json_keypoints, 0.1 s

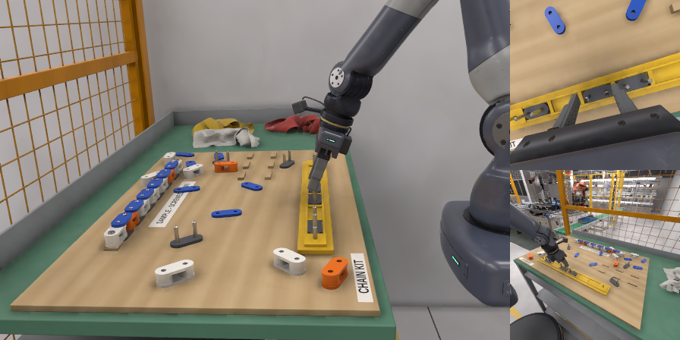R 413 -163 74, 34 0 -94, -2 -100 -1, 59. Base. Camera 403 907 422, 12 -95 -29, -99 -11 -5
{"arm": {"points": [372.2, -162.7, 186.2, 414.1, -122.9, 73.8, 412.9, -202.4, 73.3]}, "base": [0.0, 0.0, 0.000]}

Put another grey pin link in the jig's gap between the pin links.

{"arm": {"points": [400.6, -139.7, 206.7, 441.8, -103.2, 93.0, 432.9, -182.2, 92.2]}, "base": [-0.2, 0.1, 0.000]}
